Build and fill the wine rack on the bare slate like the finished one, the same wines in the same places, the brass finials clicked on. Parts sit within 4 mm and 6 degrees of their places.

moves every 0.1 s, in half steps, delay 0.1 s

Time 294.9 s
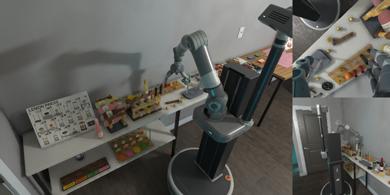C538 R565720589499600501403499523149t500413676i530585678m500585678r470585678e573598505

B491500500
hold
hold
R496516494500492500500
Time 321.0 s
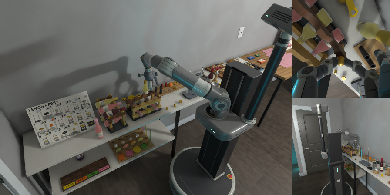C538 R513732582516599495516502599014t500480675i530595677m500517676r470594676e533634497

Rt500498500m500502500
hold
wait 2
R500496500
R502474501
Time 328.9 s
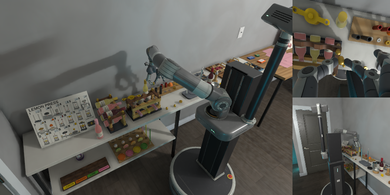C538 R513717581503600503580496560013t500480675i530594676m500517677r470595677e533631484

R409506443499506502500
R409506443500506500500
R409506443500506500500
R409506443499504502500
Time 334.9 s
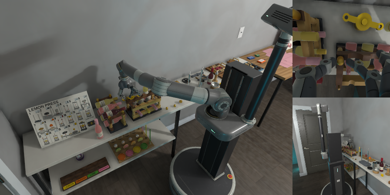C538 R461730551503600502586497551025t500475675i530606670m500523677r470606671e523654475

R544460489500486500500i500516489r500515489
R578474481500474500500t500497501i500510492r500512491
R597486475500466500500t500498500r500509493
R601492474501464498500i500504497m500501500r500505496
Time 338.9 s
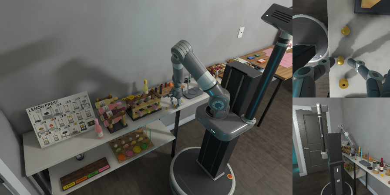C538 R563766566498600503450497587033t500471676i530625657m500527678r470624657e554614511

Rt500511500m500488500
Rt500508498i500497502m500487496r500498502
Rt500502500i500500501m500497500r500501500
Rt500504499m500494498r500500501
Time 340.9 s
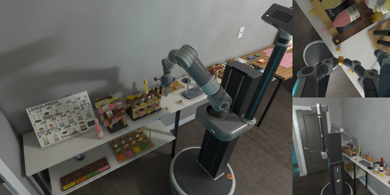C538 R539728560500600503509497600013t500480675i530595676m500516677r470596676e553607476

R454464487500532500500
R461478491500528500500e478524476
R476504496500518500500e477524488
R488524498497508501500e482518503
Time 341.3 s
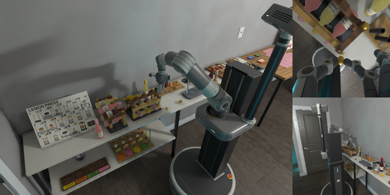C538 R530722558502600504532496595013t500480675i530595676m500516677r470595676e549612468

R498518499e490508505
R502504501500500500500e497500501
hold
hold
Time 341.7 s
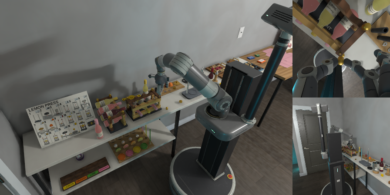C538 R529725558502600503534497594013t500480675i530595677m500516677r470595676e547614468

R489506503
R480510502
R485510501
R496508501
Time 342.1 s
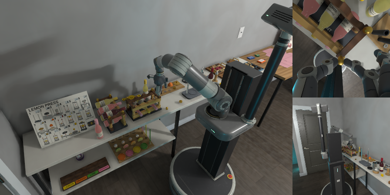C538 R527727558502600503534497594013t500480675i530595677m500516677r470595676e545615469

R502510501
R502512501
R500512500
R500512500
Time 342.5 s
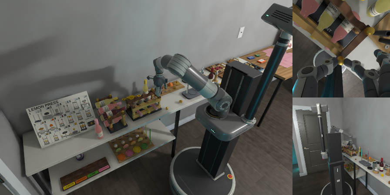C538 R526729558502600503534497594013t500480675i530595677m500516677r470595676e544617469

hold
hold
hold
R500508500
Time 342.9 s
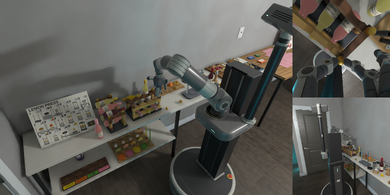C538 R527730558502600503534497594013t500480675i530595677m500516677r470595676e544617470

R500516500
R500518500
R501522498
R501528498t500525489m500461478
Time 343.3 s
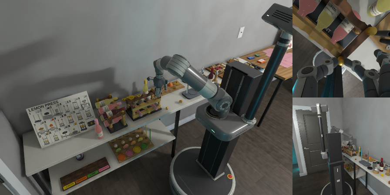C538 R527731559501600503534497594012t500480674i530595677m500516677r470595676e543618470

R499532497t500526488m500460477
Rt500527487m500458475
R501524498
Rt500530485m500456474
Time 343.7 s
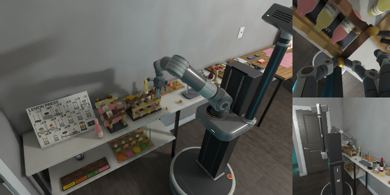C538 R527733559501600504534496594012t500480674i530595677m500515675r470595676e542618470

hold
R499520497
R499512497
R501502498
R501494498
R501488498
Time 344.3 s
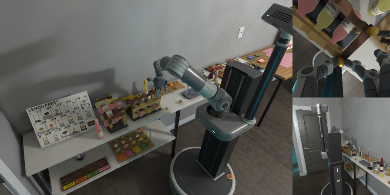C538 R527733559501600503534497594012t500480674i530595677m500516676r470595676e543618470

R500488500
hold
hold
hold
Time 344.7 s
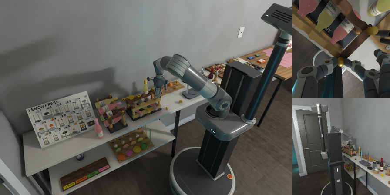C538 R527731559502600503534496594012t500480674i530595677m500516676r470595676e543617470

R501502498
R501506498
R500508500
R500506500t500523490m500465482
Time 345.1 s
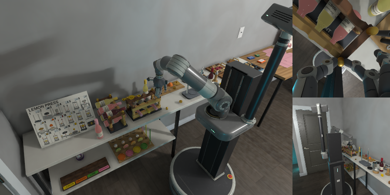C538 R527733558502600503534497594012t500480674i530595677m500516676r470595676e543618470

Rt500508497m500487495
Rt500499500m500501500
Rt500498500m500502500
Rt500497500m500502500
Rm500501500
R500502500m500501500
hold
R500498500t500501499m500502500
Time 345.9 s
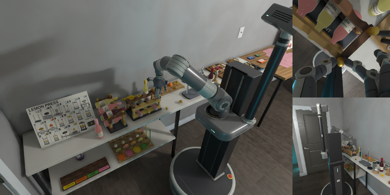C538 R527733558502600503534497594019t500476675i530595677m500518676r470595676e543618470

R500478500t500501500
R503456499500498500500t500498500i500505497m500505501r500505497
R511456499499488502500t500496501i500517491m500505501r500516491
R517470499501478504500t500496501i500517491m500505502r500520488
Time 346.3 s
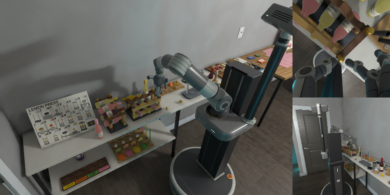C538 R527726558501600503530497595025t500475675i530601673m500523677r470601673e547614469

R523502501501472504500t500496501i500516490m500504501r500519488e527476509
R523530499501468504500i500512491r500514490e517484518
R525544500501466504500i500510492r500509493e513484530
R527544500500466506500i500508493r500505496e516484535
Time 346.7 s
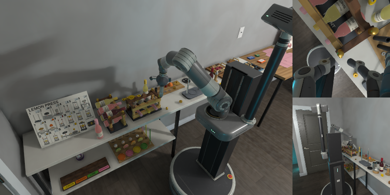C538 R532730558496600503506497600032t500471676i530619662m500527678r470621660e552609474

R527544500500466506500e515486538
R525544500500466506500r500502499
R525544500500466506500
R527544500498466506500i500501499
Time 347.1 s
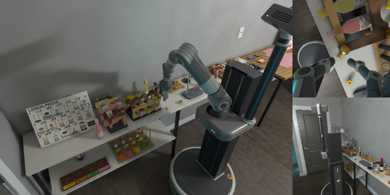C538 R537739558491600502483497598032t500471676i530624657m500527678r470625657e554607481

R527544500498468506500
R525544500499468504500r500501499
R521540499499470504500
R519538500499476504500
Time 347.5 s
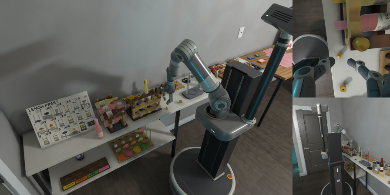C538 R543749558488599498459497591032t500471676i530625657m500527678r470623658e556607492

R513536500499486504500r500502498
R506530500499494502500
R502516501
R500504500
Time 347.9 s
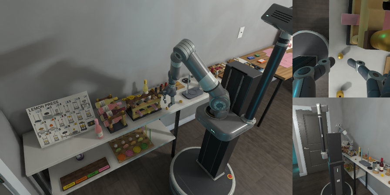C538 R545756558486599496450497586032t500471676i530625657m500527678r470623659e556609500

hold
hold
R498514499
R498530499
R497536501
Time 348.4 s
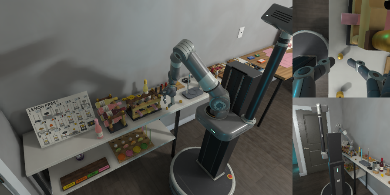C538 R545757558486599496450497587032t500471676i530625657m500527678r470623659e555610501

R500536500
R502528501
R500520500
hold
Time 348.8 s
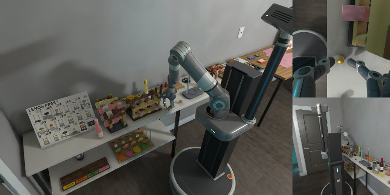C538 R545765558487599496450497587032t500471676i530625657m500527678r470623659e551615506

R498502499
hold
Rt500508500m500493500r500502498
Rt500502499m500497499
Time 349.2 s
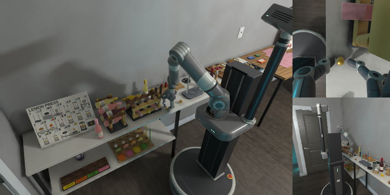C538 R545766558486599496450497587029t500473676i530625657m500525678r470623659e551615506

Rt500513496i500495504m500481494r500499500
Rt500504500i500500501m500496500r500502498
Ri500501499m500500502
Rt500507498i500499501m500489496r500504497
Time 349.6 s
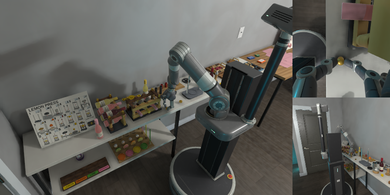C538 R545766558486599496450497587017t500478675i530623658m500518677r470620662e551615506

Rt500519491i500494505m500469484r500499500
Rt500528485i500492506m500457473r500495504
R500486500i500492506m500459475r500492506
R500460500t500529486i500492506m500458475r500492506
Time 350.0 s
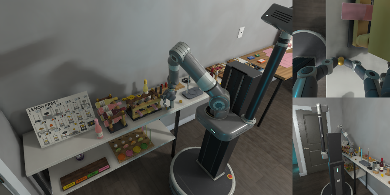C538 R545765558486599496450497587012t500480674i530616663m500516675r470617664e551615506

R500436500i500492505r500492506
R503420499i500492505r500492505
R501412498i500492505r500492505e540456448
R498410499i500492505r500493504
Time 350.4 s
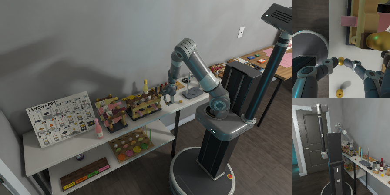C538 R545751558486599496450496587012t500480674i530608669m500516676r470607670e557608499

R490412492500506500500i500492504r500493504
R480412479500514500500i500492504
R466418464499522497500i500493503r500496502e554462438
R452426453499530497500e562464451
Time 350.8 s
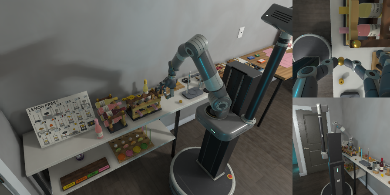C538 R542731555485599497457496590012t500480674i530598674m500516676r470600674e568598487

R445434449500532500500e572466467
R445440449500532500500i500499501r500498501e571472477
R447442451498534499500e554482477
R440448453498536499500
